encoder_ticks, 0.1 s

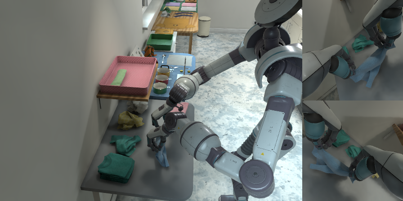R joints 59 20 -67 110 23 -91 61, 585 105 896, -10 -1 -100, 98 18 -10, 0, tips 21 47 154, 30 67 156, 6 64 155. L joints 41 59 -44 120 40 -68 42, 583 266 893, -10 1 -100, -98 16 10, 0, tips 22 -54 153, 30 -71 154, 6 -63 154. Torso joints 535. Base. Camera 456 1285 1892, 13 -82 -56, -99 -15 -1
2717,2278,1283,3304,2304,1012,2744,0,21,47,154,30,67,156,6,64,155,2518,2722,1544,3414,2503,1272,2526,0,22,-54,153,30,-71,154,6,-63,154,535,0,0,2048

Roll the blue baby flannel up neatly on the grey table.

2693,2288,1262,3323,2257,1027,2763,0,22,58,150,29,58,152,6,60,153,2480,2734,1540,3431,2458,1303,2550,0,23,-59,151,29,-67,153,6,-63,153,535,0,0,2048
